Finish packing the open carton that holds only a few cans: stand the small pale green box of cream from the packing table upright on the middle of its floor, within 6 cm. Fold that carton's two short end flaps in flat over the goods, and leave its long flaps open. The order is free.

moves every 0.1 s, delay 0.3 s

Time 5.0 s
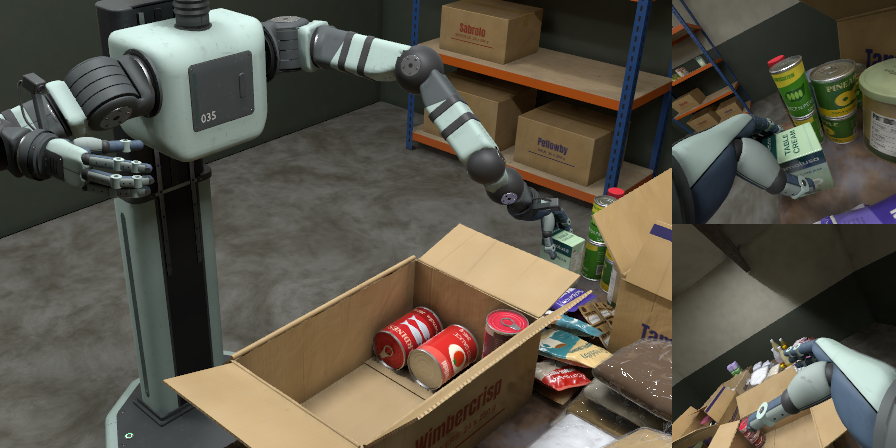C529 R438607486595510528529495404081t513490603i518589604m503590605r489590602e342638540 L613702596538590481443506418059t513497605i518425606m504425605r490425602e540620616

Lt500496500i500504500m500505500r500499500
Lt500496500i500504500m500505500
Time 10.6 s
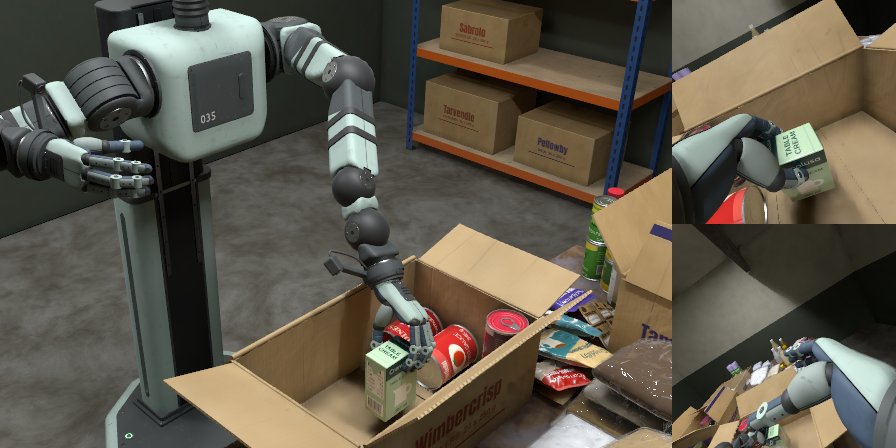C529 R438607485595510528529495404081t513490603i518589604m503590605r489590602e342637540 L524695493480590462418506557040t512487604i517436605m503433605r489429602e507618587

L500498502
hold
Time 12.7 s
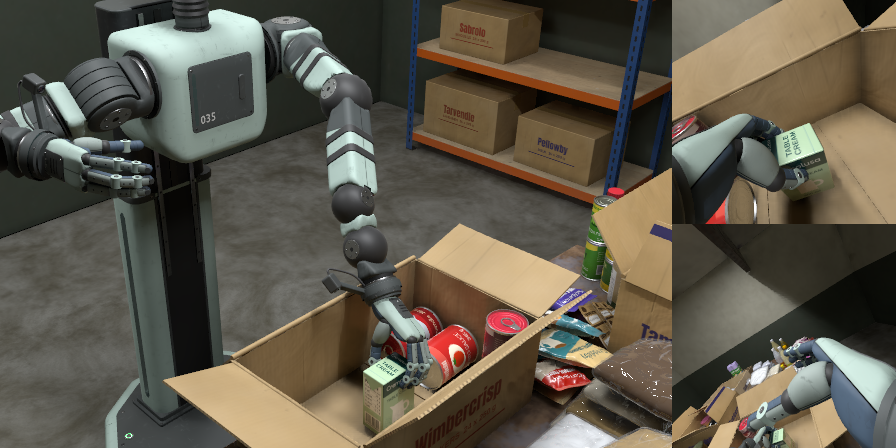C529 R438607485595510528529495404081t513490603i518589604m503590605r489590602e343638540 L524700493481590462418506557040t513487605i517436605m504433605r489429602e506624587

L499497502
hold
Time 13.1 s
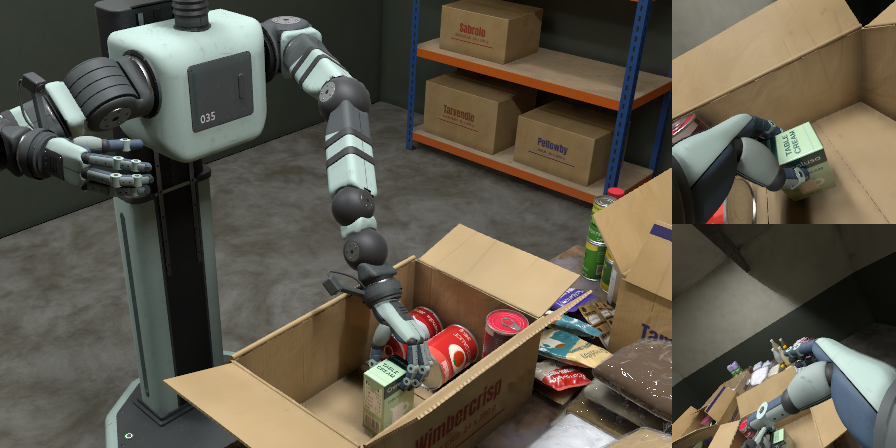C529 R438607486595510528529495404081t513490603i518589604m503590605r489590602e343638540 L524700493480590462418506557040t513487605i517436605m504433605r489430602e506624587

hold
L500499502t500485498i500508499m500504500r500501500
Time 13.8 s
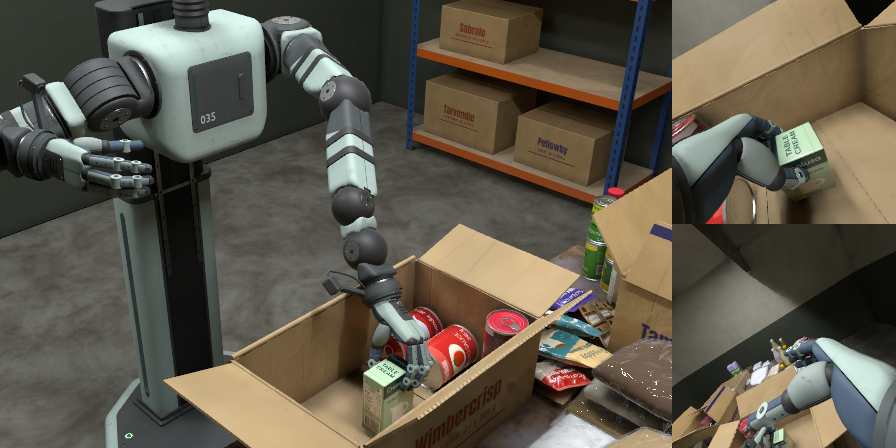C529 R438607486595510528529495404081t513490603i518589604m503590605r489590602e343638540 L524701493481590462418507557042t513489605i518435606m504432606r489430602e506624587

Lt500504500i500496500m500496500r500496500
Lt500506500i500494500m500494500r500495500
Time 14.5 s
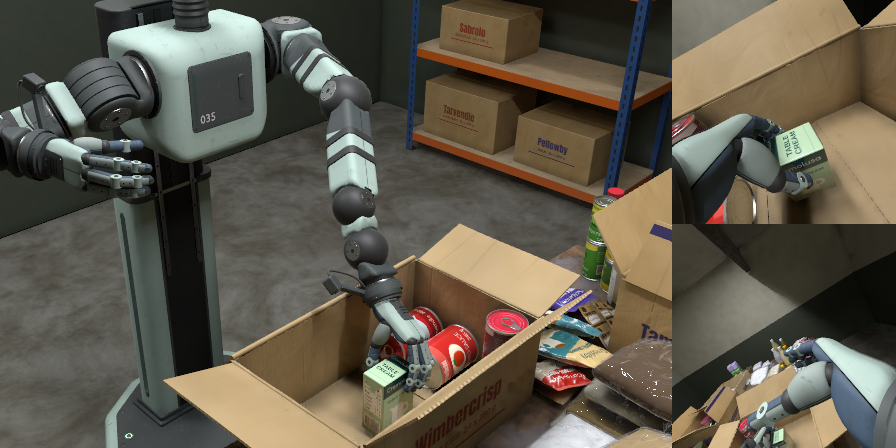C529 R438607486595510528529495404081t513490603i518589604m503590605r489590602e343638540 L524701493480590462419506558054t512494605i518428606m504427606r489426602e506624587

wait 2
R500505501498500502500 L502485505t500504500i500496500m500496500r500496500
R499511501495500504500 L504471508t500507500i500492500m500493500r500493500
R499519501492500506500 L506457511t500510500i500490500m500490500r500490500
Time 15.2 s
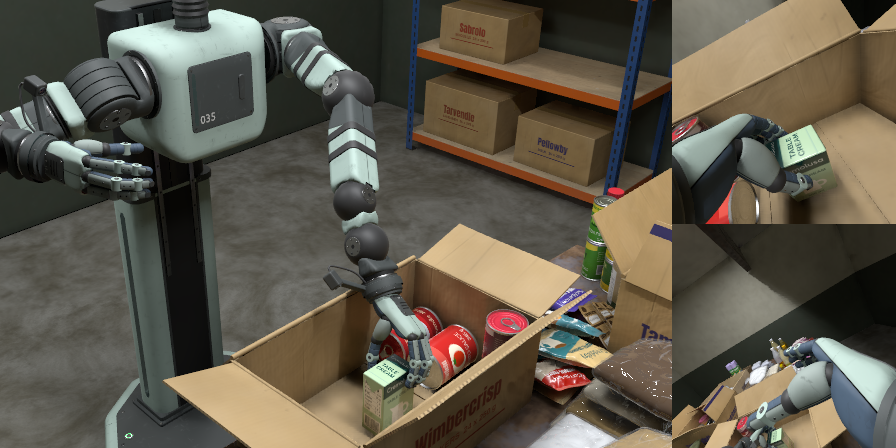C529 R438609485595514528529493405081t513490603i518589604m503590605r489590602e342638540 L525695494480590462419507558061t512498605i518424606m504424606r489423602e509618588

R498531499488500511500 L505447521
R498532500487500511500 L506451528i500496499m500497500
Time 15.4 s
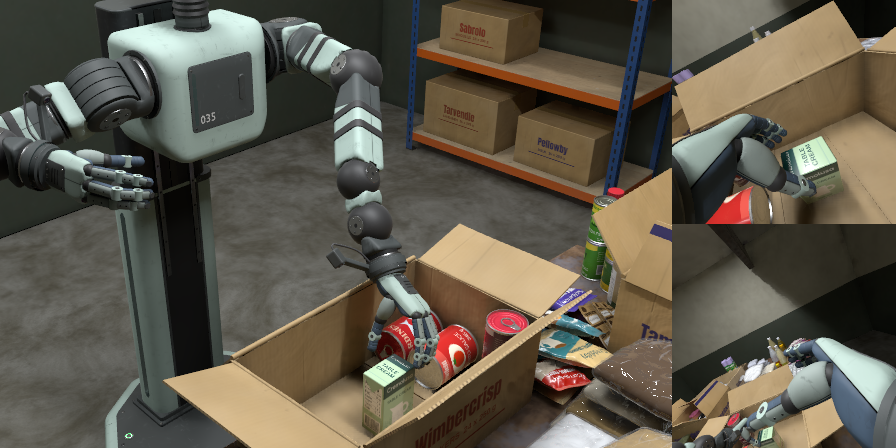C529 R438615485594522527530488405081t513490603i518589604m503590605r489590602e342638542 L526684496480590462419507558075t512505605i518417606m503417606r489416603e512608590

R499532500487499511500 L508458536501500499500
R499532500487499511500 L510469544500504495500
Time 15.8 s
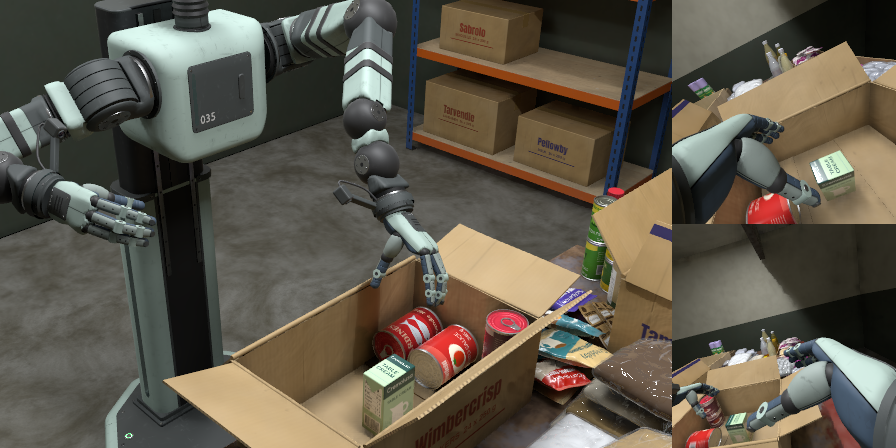C529 R437630484588541522534477409081t513490603i518589604m503590605r489590602e340639544 L528664507481590462419507558081t512510603i518410604m503411605r489410602e518588601

R499532500487499511500 L512496558499509489500e521482544
R499533500488499511500 L511499558499508490500e521488545
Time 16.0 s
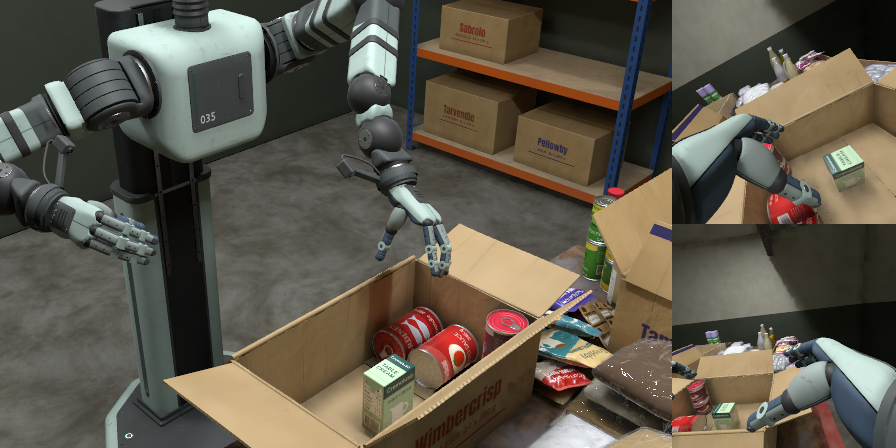C529 R436637483585550518536471411081t513490603i518589604m503590605r489590602e340639545 L531659518485591462423514562081t512510603i518411604m503411605r489410602e522581610

R499533500488500510500 L511500556499508490500e519492547
R499533500487500511500 L512500557499508490500
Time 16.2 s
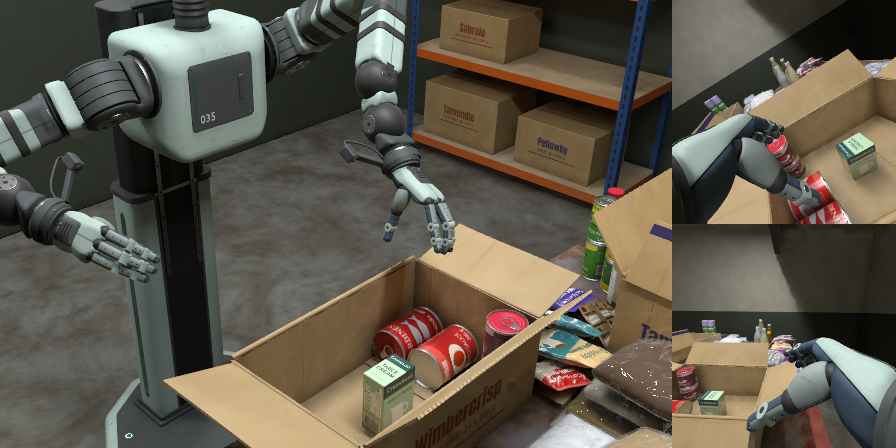C529 R436644483580559514539466415081t513490603i518589604m503590605r489590602e339639546 L533658530490592461428521567081t512510603i518411604m503411605r489410602e527576620

R499533501487500511500 L512500557499508490500
R500533501487499511500 L512499558498508490500
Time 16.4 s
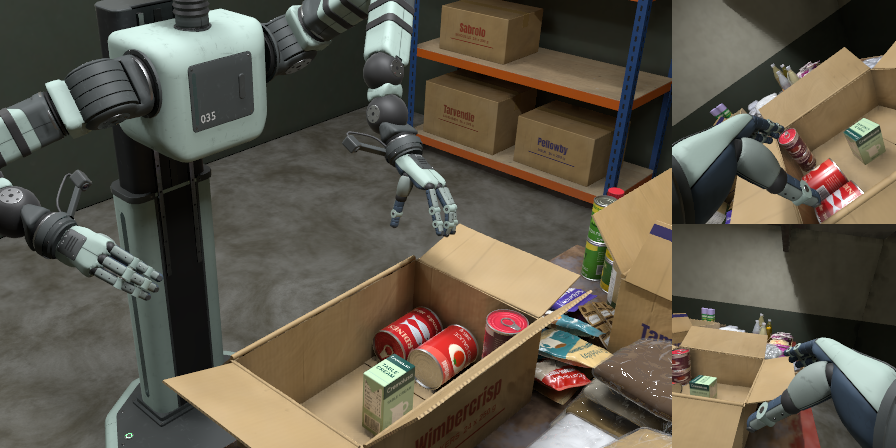C529 R436652482575566508542462418081t513490603i518589604m503590605r489590602e339639547 L536658541495592460434527570081t512510603i518411604m503411605r489410602e531574630

R499533500487500511500 L512501558498509490500
R499532500487500511500 L512506557499510489500
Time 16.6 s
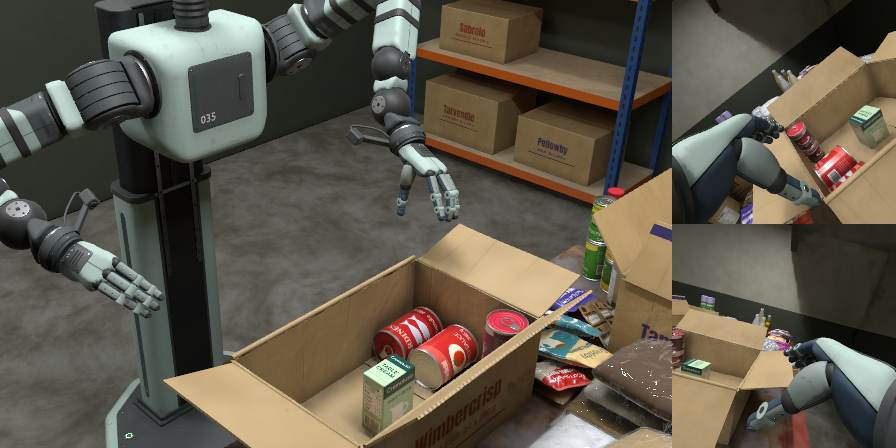C529 R435659482569572502546458422081t513490603i518589604m503590605r489590602e339639547 L539658553500591460441532574081t512510603i518411604m503411605r489410602e535574642

R499533500487500510500e502504499 L510513554499510489500e510546579
R499534500487499510500e504505497 L508526545499508490500
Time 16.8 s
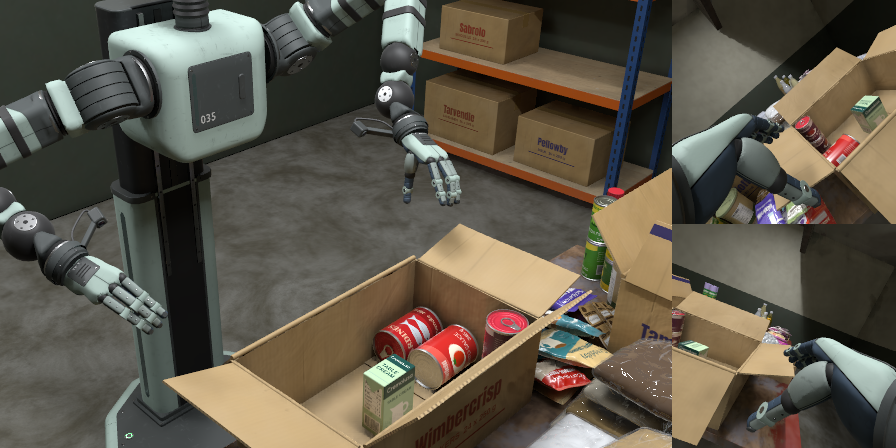C529 R435667481563578495550455426081t513490603i518589604m503590605r489590602e338639547 L541658565504591458448538576081t512510603i518411604m503411605r489410602e539578657

R500533500487499511500e504503495 L505540535499507491500
R501531498488500511500e505501492 L503550520499506493500e510543508
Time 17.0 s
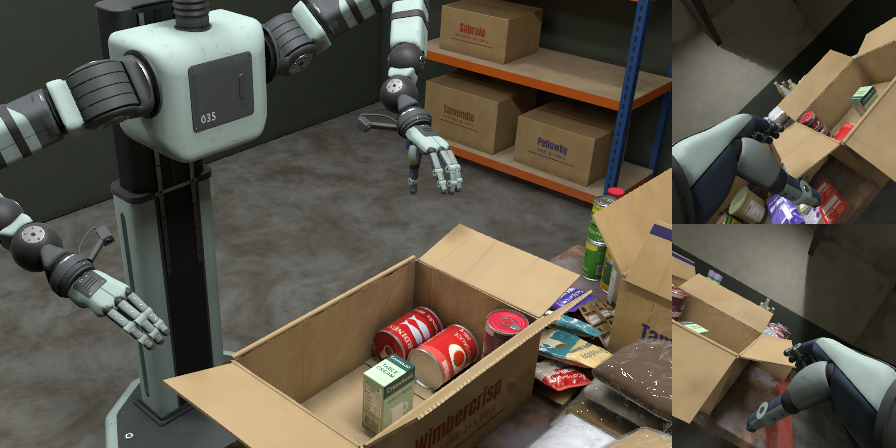C529 R435674481556582488554453430081t513490603i518589604m503590605r489590602e339640547 L544661576508590456456543579081t512510603i518411604m503411605r489410602e541587674

R503530496488500510500e507502489 L502554509499505494500e517529475
R507525493490500508500e510501484 L501553498499504495500e521529460
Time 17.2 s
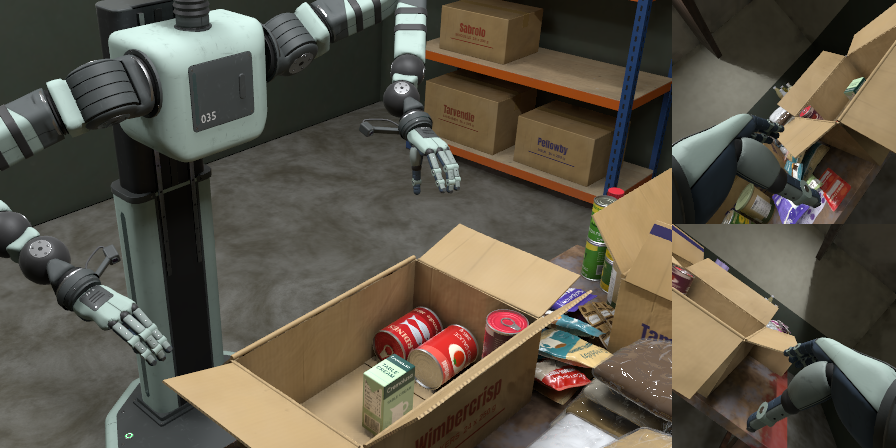C529 R434682481550585480558451435081t513490603i518589604m503590605r489590602e339640546 L545669584511588455463546581081t512510603i518411604m503411605r489410602e543599684

R511519490493500506500e514500480 L501548491499503496500
R515512487496500504500e517500477 L504536484499502498500
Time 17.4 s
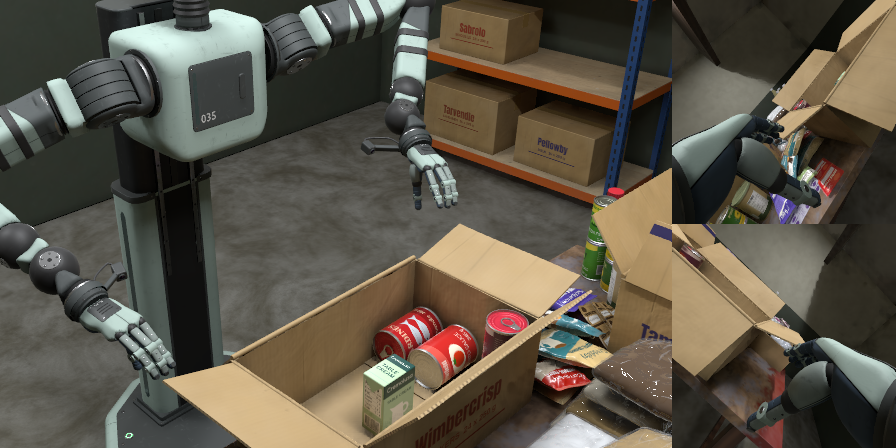C529 R435688480543586473562450439081t513490603i518589604m503590605r489590602e341641544 L546680586514588454468548582081t512510603i518411604m503411605r489410602e546605680

R518506484 L506521476
R520502482 L509508470
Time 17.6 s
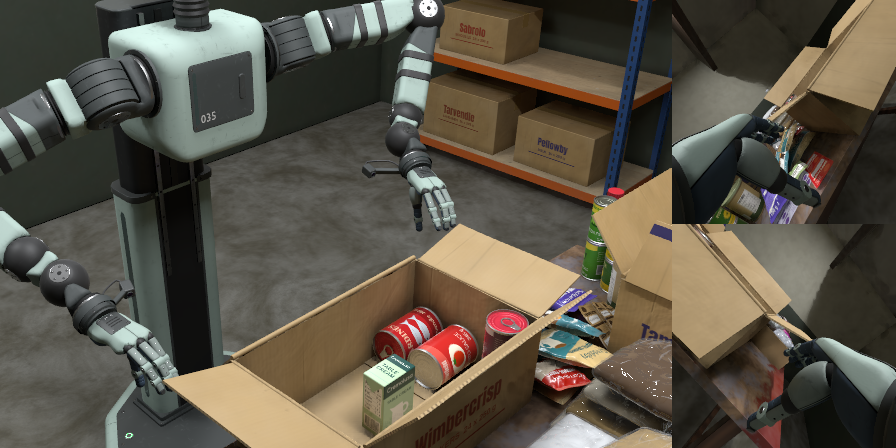C529 R437693477539587468565450442081t513490603i518589604m503590605r489590602e344641540 L547691584516587453471549582081t512510603i518411604m503411605r489410602e550612671

R520500482 L510502469
R517499486e516521495 L508499474
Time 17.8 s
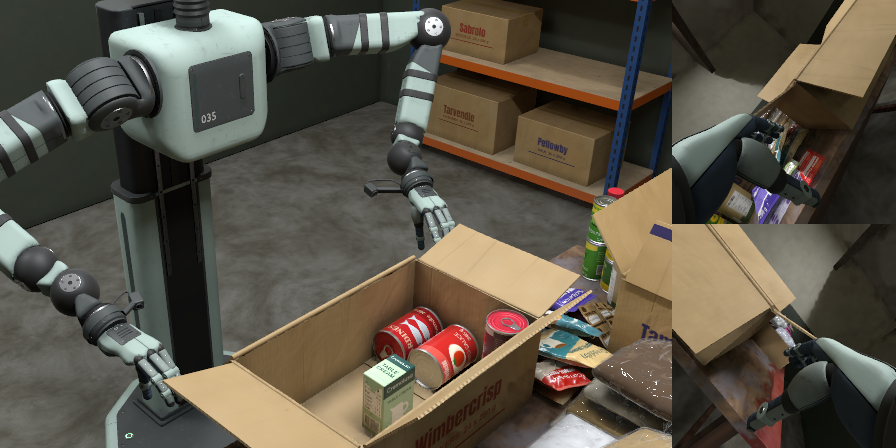C529 R441695474537587467565450443081t513490603i518589604m503590605r489590602e347641535 L548696579516587453472550582081t512510603i518411604m503411605r489410602e551616663

R512498491e512519499 L506499482
R506498497 L503498491
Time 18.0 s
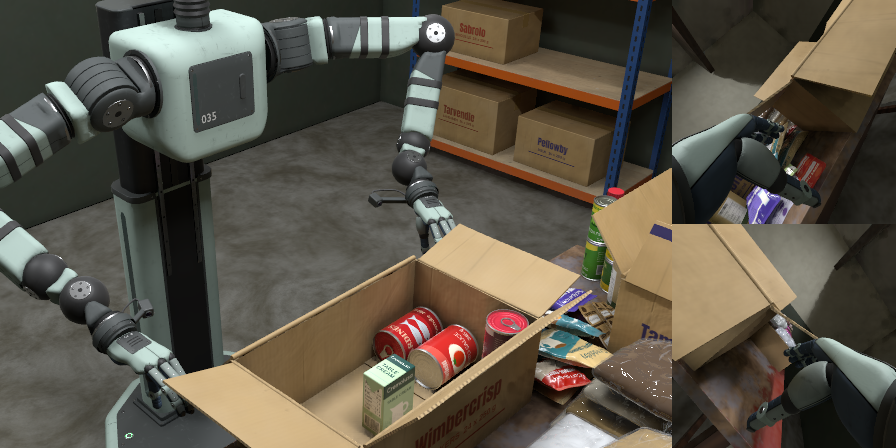C529 R445695469537587467565450443081t513490603i518589604m503590605r489590602e351644532 L551697572516587453472550582081t512510603i518411604m503411605r489410602e552616657

L501499498
hold
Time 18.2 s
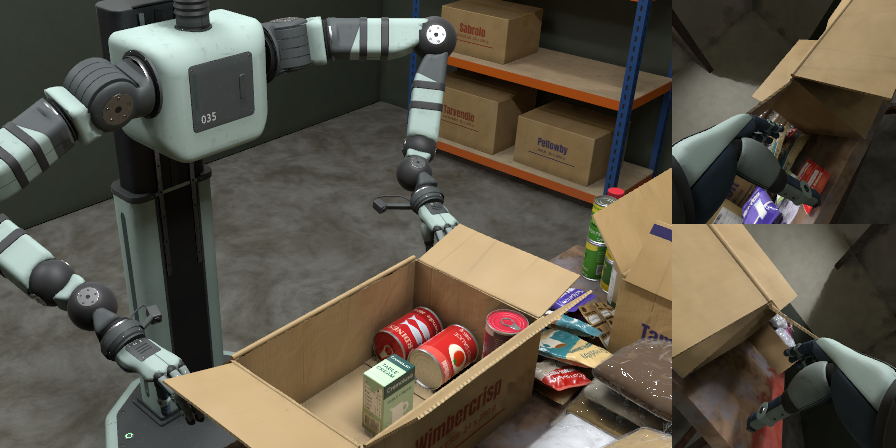C529 R448695467537587468565451443081t513490603i518589604m503590605r489590602e354648532 L552697568516587453472550582081t512510603i518411604m503411605r489410602e552616653

hold
hold
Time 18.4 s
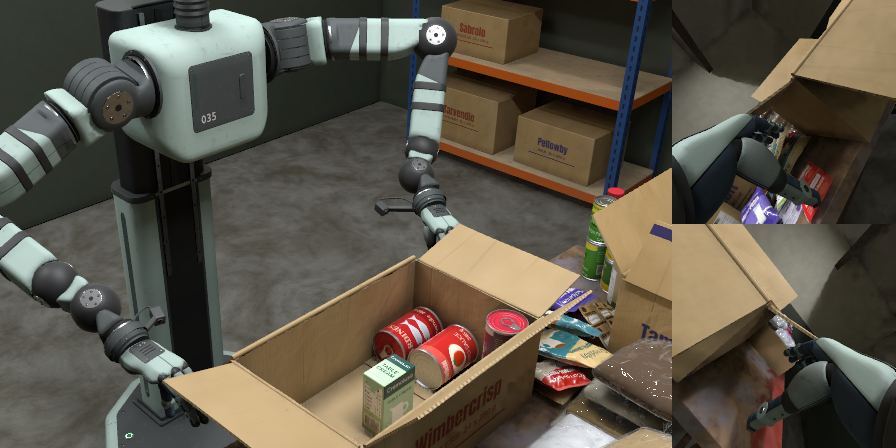C529 R449695466537587467565450443081t513490603i518589604m503590605r489590602e354649532 L552696567516587453472550582081t512510603i518411604m503411605r489410602e551616652

hold
L499500501
R499498502
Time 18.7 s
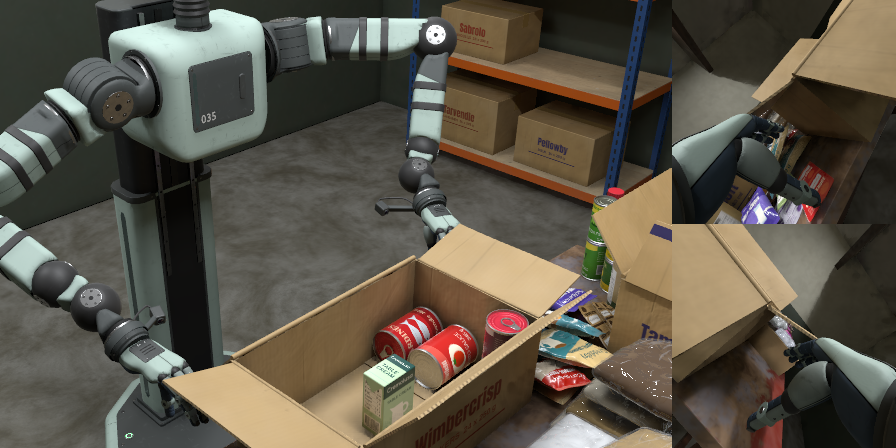C529 R449695467537587467565450443081t513490603i518589604m503590605r489590602e354649532 L552697567516587453472550582081t512510603i518411604m503411605r489410602e551616652

L499500500
hold
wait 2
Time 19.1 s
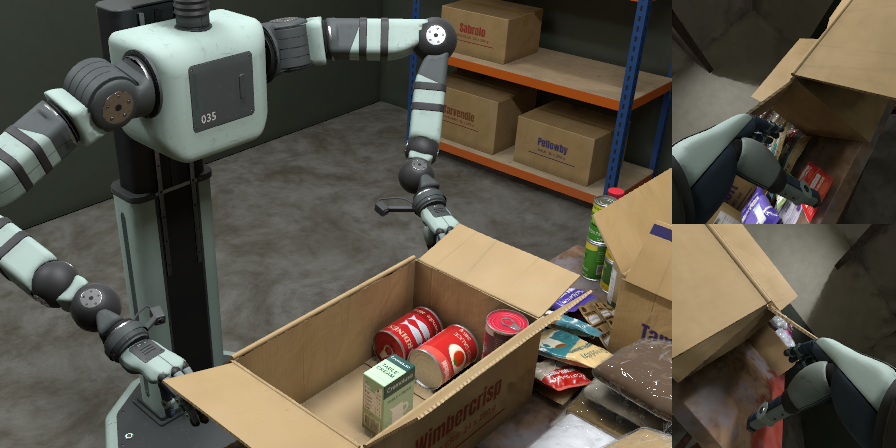C529 R449694467537587467565450443081t513490603i518589604m503590605r489590602e354649532 L552697567516587453472550582081t512510603i518411604m503411605r489410602e551616652

R498486499503498500500 L501487503501501502500
R496473498506497500500 L502473504502501505500
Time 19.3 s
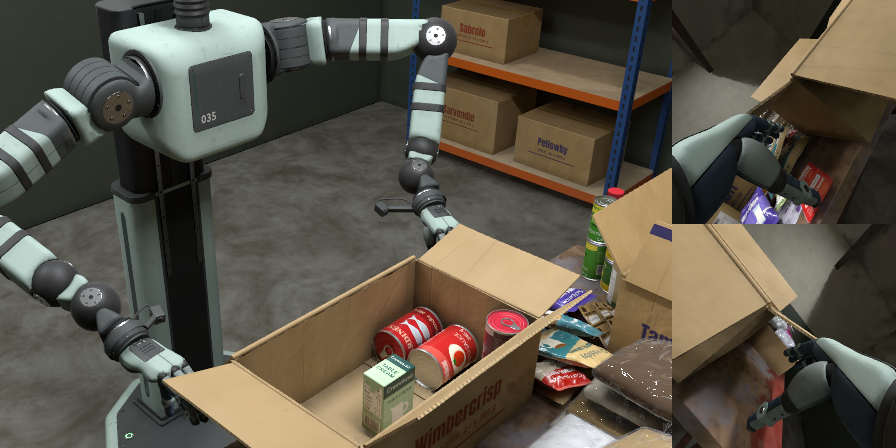C529 R449694467537587467565450443081t513490603i518589604m503590605r489590602e354649532 L552697567516587453472550582081t512510603i518411604m503411605r489410602e551616652

R497462500508496501500 L501463503503500506500
R501460504509496501500e499465488 L498460500503500507500
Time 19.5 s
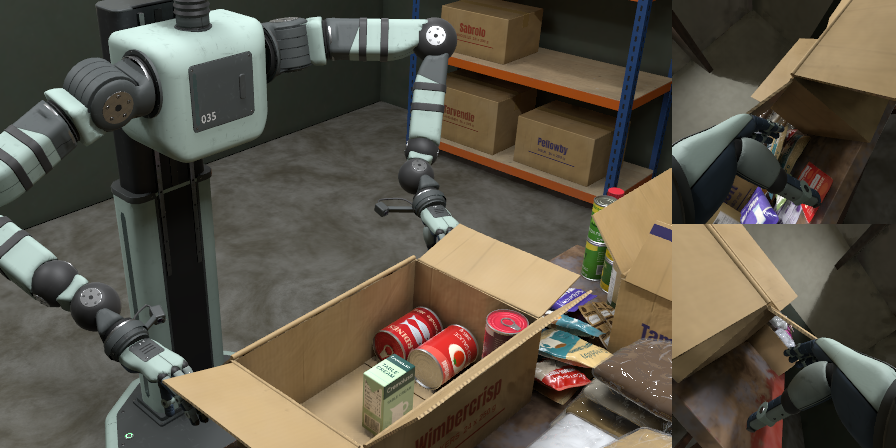C529 R448693467538587469566451442081t513490603i518589604m503590605r489590602e354646531 L552695567514587453472549583081t512510603i518411604m503411605r489410603e551614653

R507458509508496501500e503469489 L493458494503500507500
R510461514508496501500e504454488 L489461489504501507500
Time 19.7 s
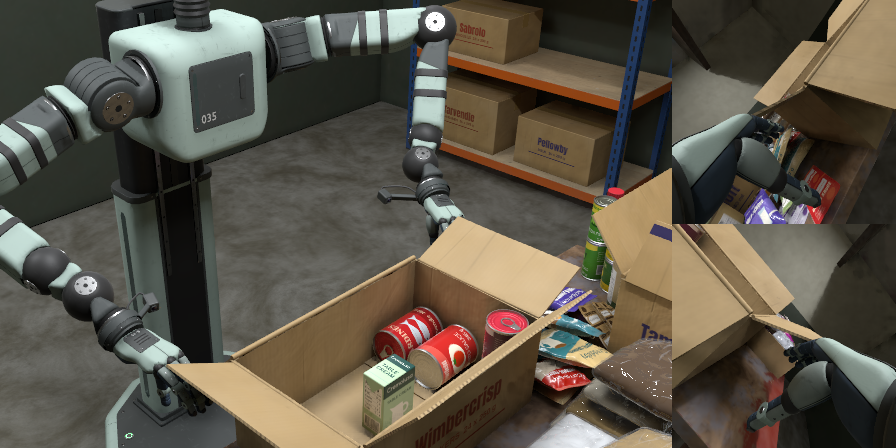C529 R448685466538589475568455442081t513490603i518589604m503590605r489590602e353638528 L552688568510589455470546584081t512510603i518411604m503411605r489410603e551607657

R513468518507497501500e511433486 L485467485504501507500
R516476521507497501500e515440489 L483474483503501507500
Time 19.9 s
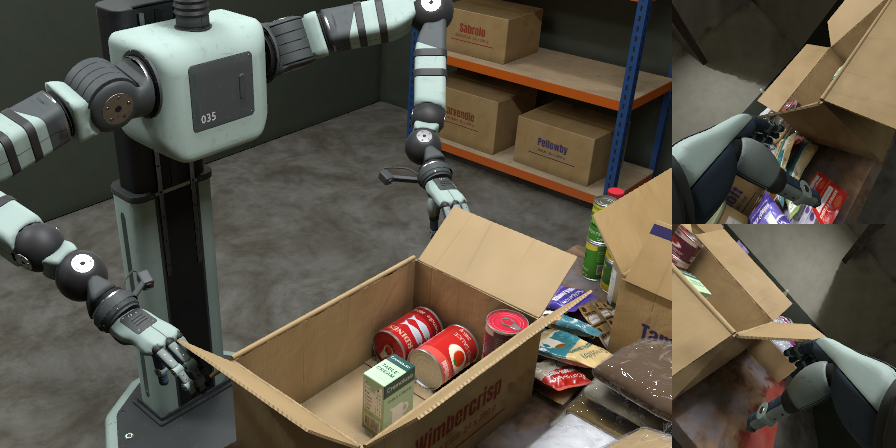C529 R449677468539591482569459441081t513490603i518589604m503590605r489590602e353632526 L551679566505590457468543585081t512510603i518411604m503411605r489410603e549599659

R521480525507496501500 L481479480503501508500
R524483528509495501500 L477483476504502509500
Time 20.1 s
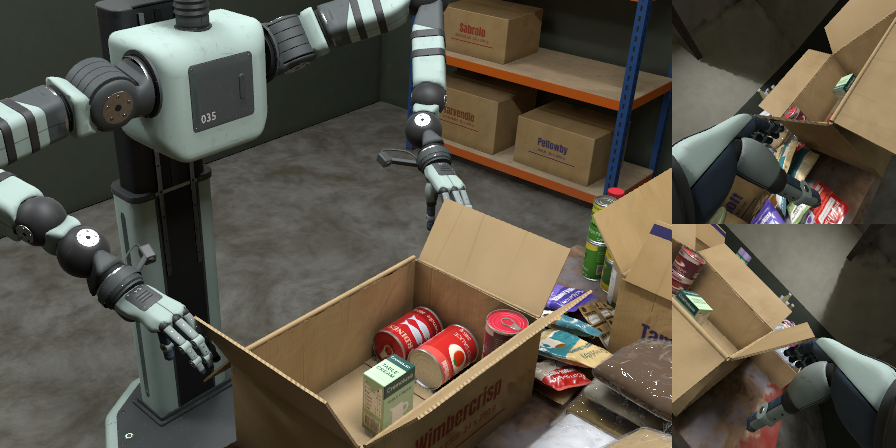C529 R452670471538592488571462441081t513490603i518589604m503590605r489590602e355618523 L547672563500591459467538586081t512510603i518411604m503411605r489410603e546592657

R526490530510494501500 L473489472504502509500e492489470
R527499530510493501500 L471498471504502509500
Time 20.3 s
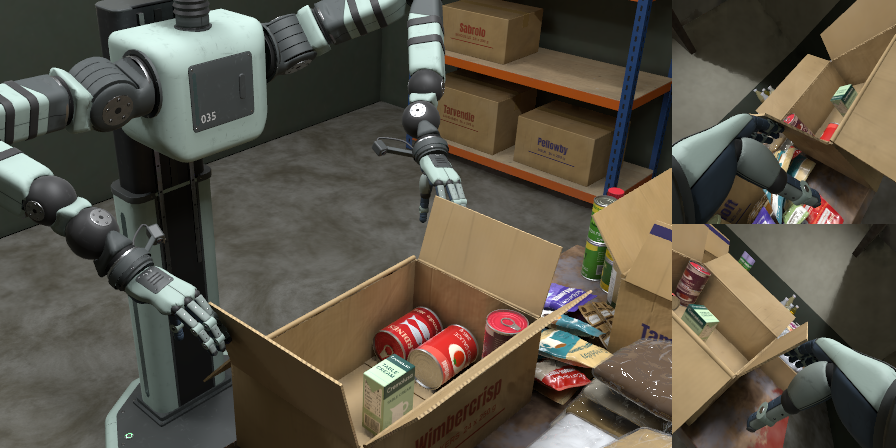C529 R457665476538592493573466441081t513490603i518589604m503590605r489590602e358608521 L543667559495592461465535587081t512510603i517411604m503411605r489410603e545587654

R527510529510493502500 L472509472504503510500
R524520526510493502500e538487487 L475518474504503510500i501499500
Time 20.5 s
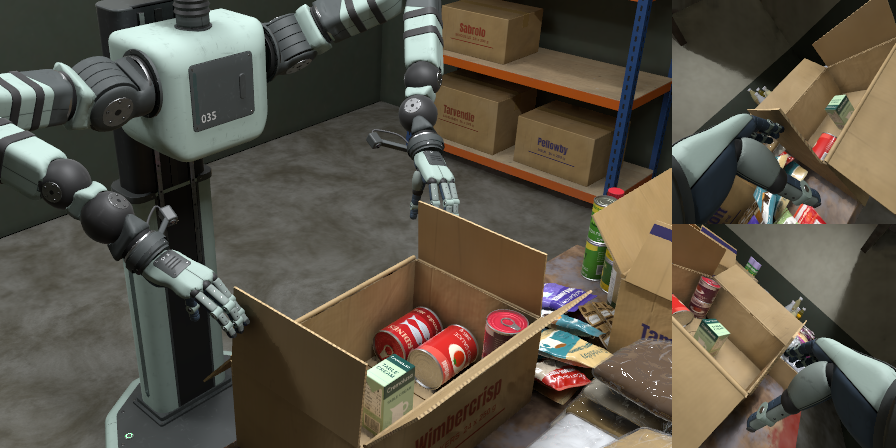C529 R463663482537593502576471441081t513490603i517589604m503590605r489590602e363602519 L537665553488593465465529589081t512510603i517411604m503411605r489410603e543584647

R519525521510494502500 L480524479503503509500
R513526515509494501500 L486524486503503508500
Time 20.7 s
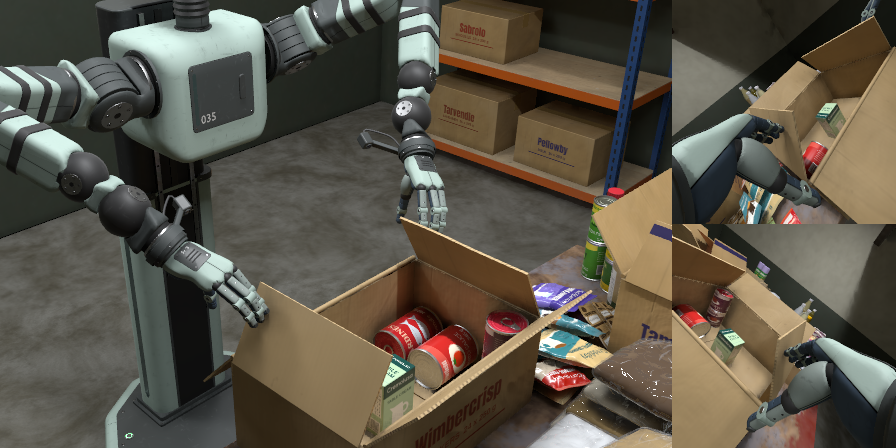C529 R469665489536593511579476444081t513490603i517589604m503590605r489590602e370597517 L531666547481593468465524590081t512510603i517411604m503411605r489410602e541585640

R507522509507495501500 L491521492502502507500
R503517505505496501500 L495516496502502505500
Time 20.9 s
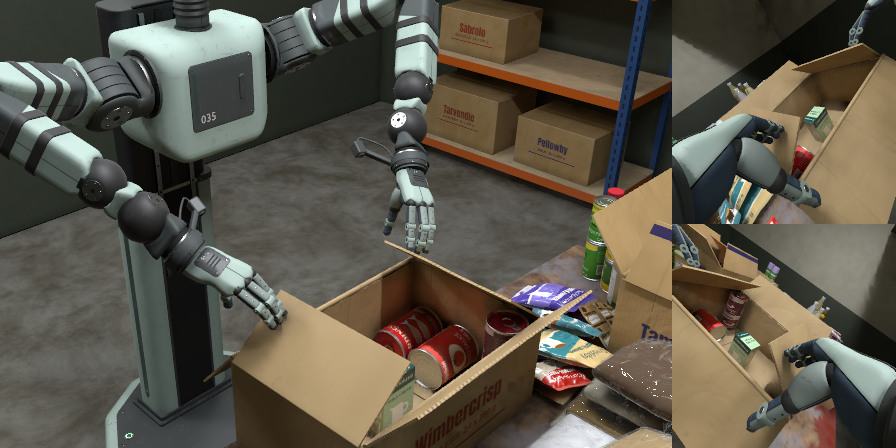C529 R473671493534592519582482446081t513490603i517589604m503590605r489590602e377596514 L527671542474592471465519592081t512510603i518411604m503411605r489410603e541588633

R501511503503497501500 L498511499501502503500i499500500
hold
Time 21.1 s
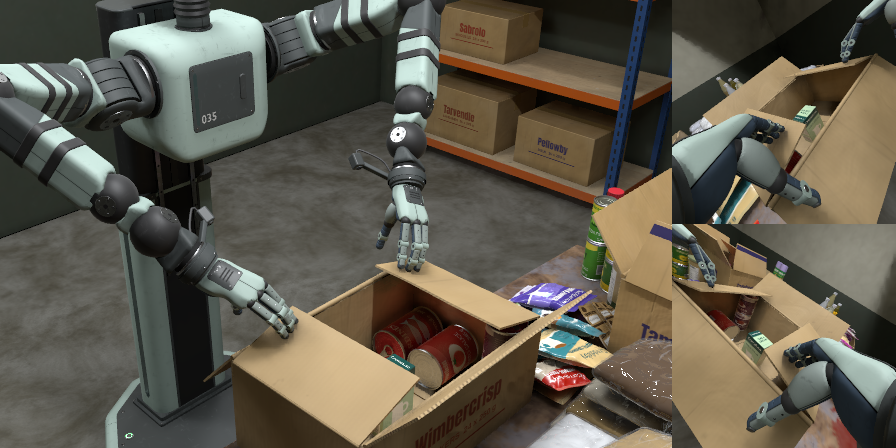C529 R475676495532591526584485448081t513490603i518589604m503590605r489590602e381597512 L525676540468591474466515593081t512510603i518411604m503411605r489410603e541592629

R500500501
Lr500501500
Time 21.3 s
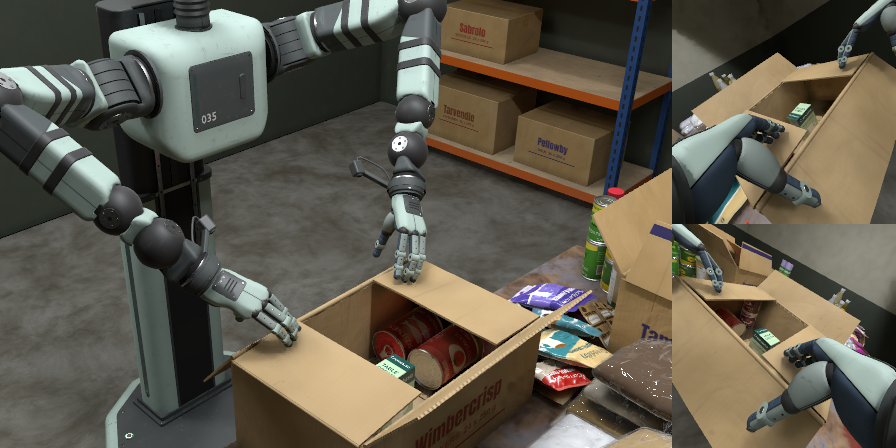C529 R476679496531591529586487450081t513490603i518589604m503590605r489590602e384598512 L524679539466591475467513593081t512510603i518411604m503411605r489410602e542594628

hold
hold
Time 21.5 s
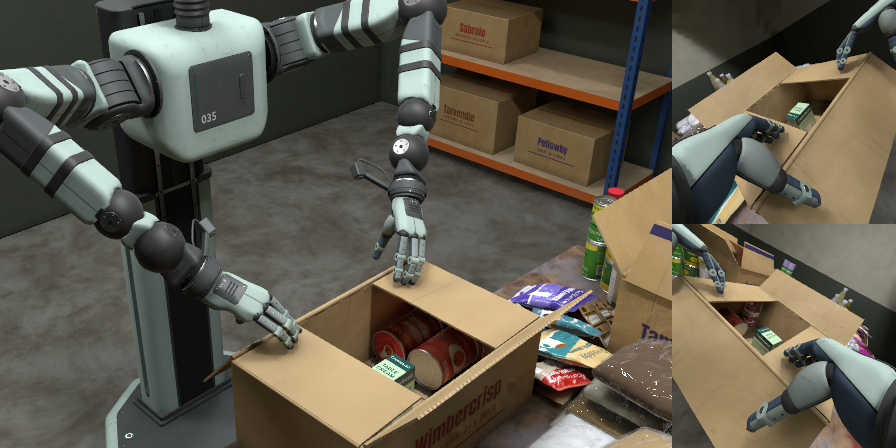C529 R476679496531591529586487450081t513490603i518589604m503590605r490590602e384598511 L524679539465590475467513593081t512510603i517411604m503411605r490409602e542594628

hold
L500500502r500502500
hold
Rr499499500
Lr499502500
hold
Lr499502501
hold
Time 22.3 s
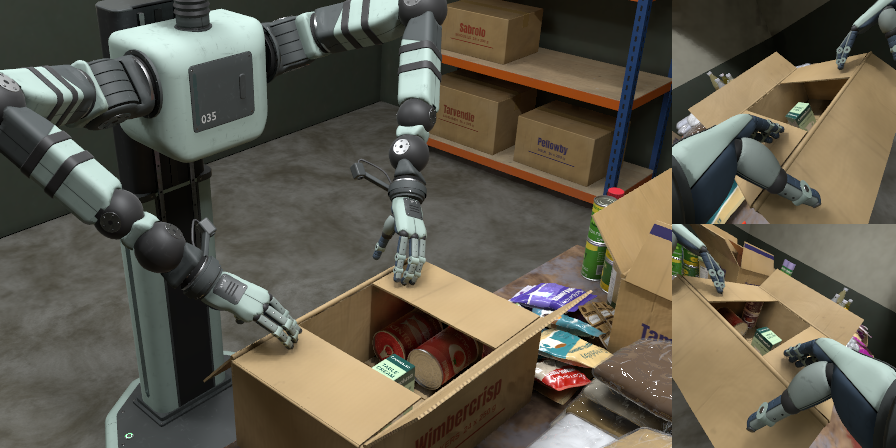C529 R476679496531591529586487450081t513490603i518589604m503590605r489590602e384598511 L524679540466590475467513593081t512510603i517411604m503411605r490410602e542594628

Rr500499501
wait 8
Rr499499500
hold
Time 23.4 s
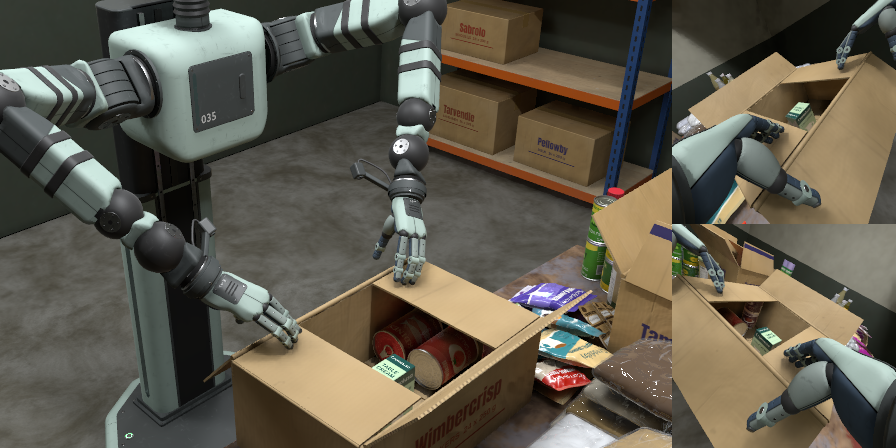C529 R476679496531591529586487450081t513490603i518589604m503590605r489590602e384598511 L524679540466590475467513593081t512510603i517411604m503411605r490410602e542594628

Lr499502501
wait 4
Rr500499500
hold
Lr498501501
hold
hold
hold
L501501501
R499494501 L500495502
R497482502 L499483504r499501500
R493467504 L497468508
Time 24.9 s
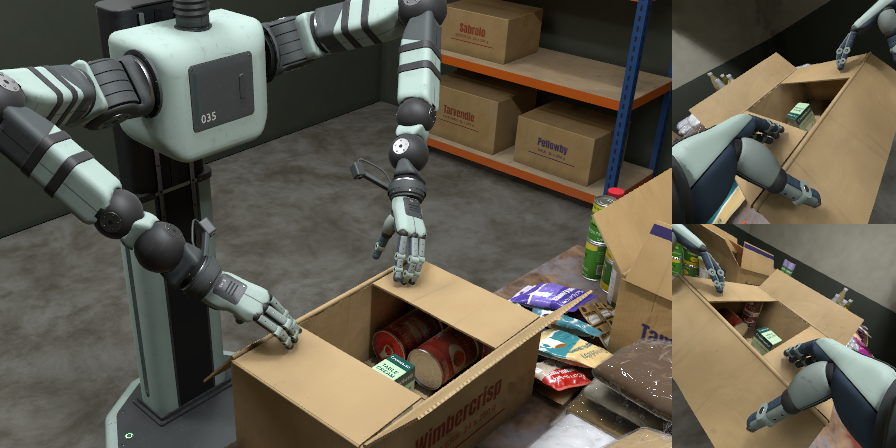C529 R476679496531591529586487450081t513490603i518589604m503590605r489590602e384598511 L524679540466590475467514593081t512510603i517411604m503411605r489410603e542594628

R485456506r500501500 L495457516r501499499
R478454508500500500500 L494454523
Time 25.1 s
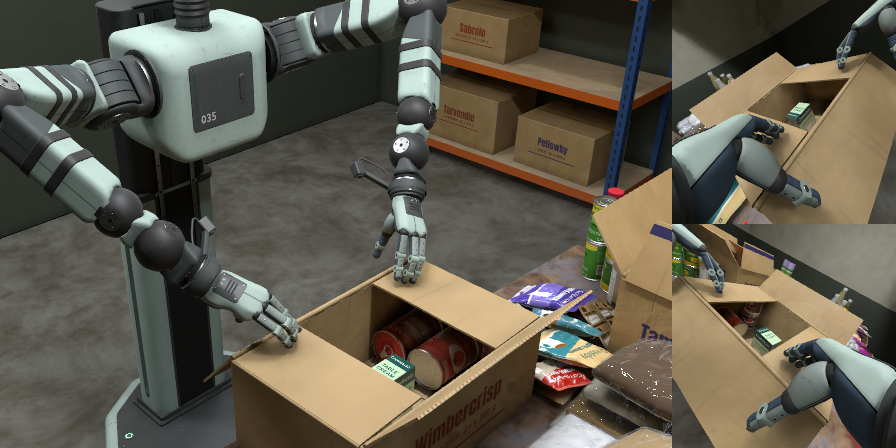C529 R475676496530591529586488450081t513490603i518589604m503590605r489589602e382597512 L524676540465590475467513593081t512510603i517411604m503411605r488411603e541592629

R474458508 L494457527500499500500
R475466506 L495466526
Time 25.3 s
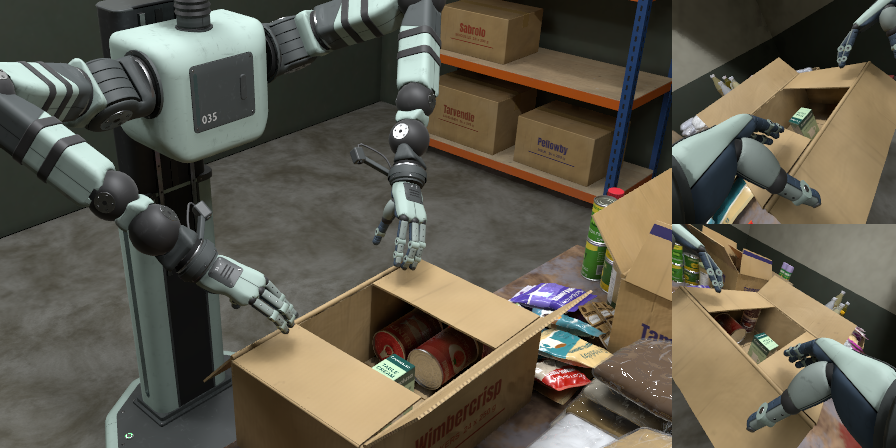C529 R473667497531591529586487450081t513490603i518589604m503590605r489590602e376594515 L523668543465590475467513593081t512510603i517411604m503411605r488411603e540586634

R482477504e477508510 L497477519e496489525
R489487502e487510504 L499487512e499496515
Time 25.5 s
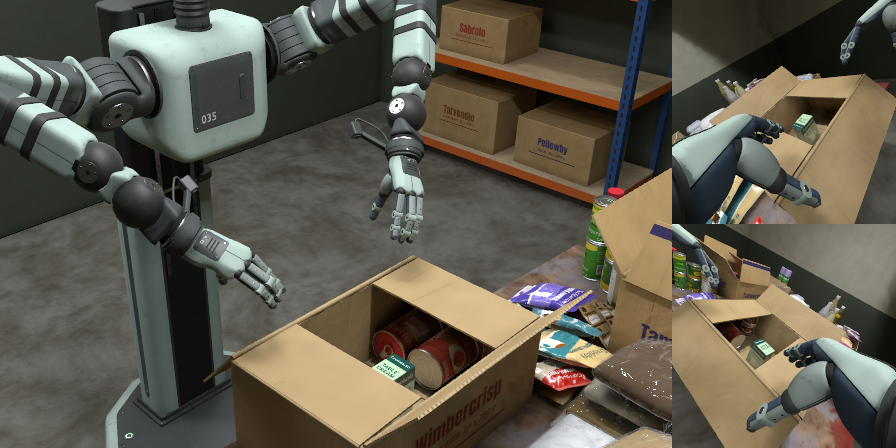C529 R467658499531590529585487450081t513490603i518589604m503590605r489590602e368593520 L522658548466590474466514593081t512510603i517411604m503411605r489410602e539579642

R496495501 L500495505e500499506
R499498501
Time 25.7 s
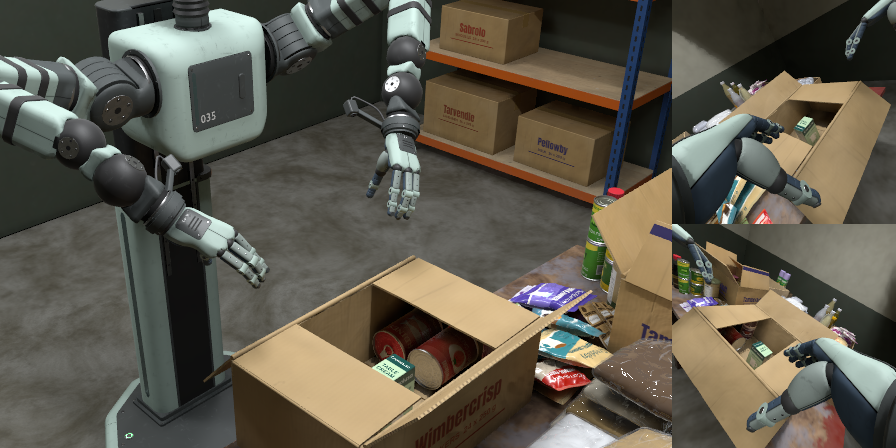C529 R463652500531590529585487450081t513490603i518589604m503590605r489590602e363595522 L521653553466590474466514593081t512510603i517411604m503411605r489410602e538576648

hold
hold
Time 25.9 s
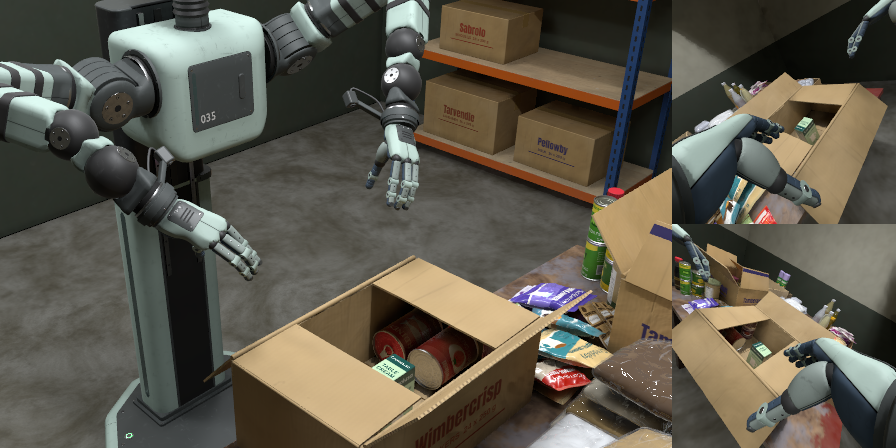C529 R462651499531590530585487450081t513490603i518589604m503590605r489590602e361596523 L521652554465590475466513593081t512510603i517411604m503411605r489410602e538576649

hold
hold
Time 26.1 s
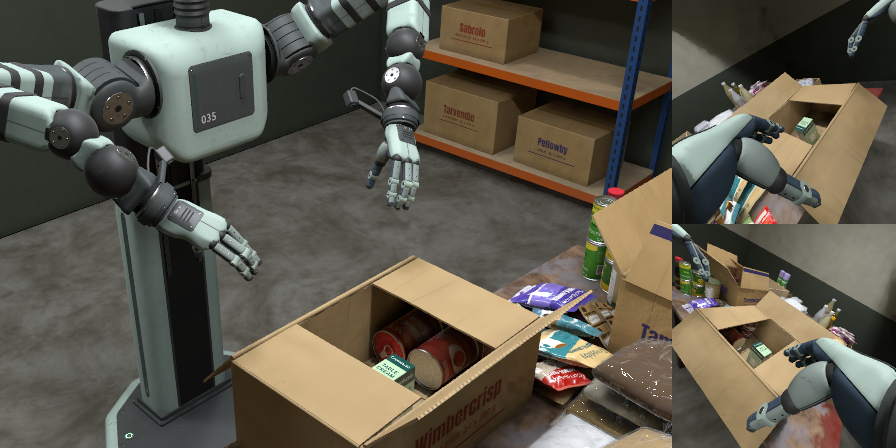C529 R462651499531590530586488450081t513490603i518589604m503590605r489590602e361596523 L521652554465590475466513593081t512510603i517411604m503411605r489410602e538576649

L500499501
hold
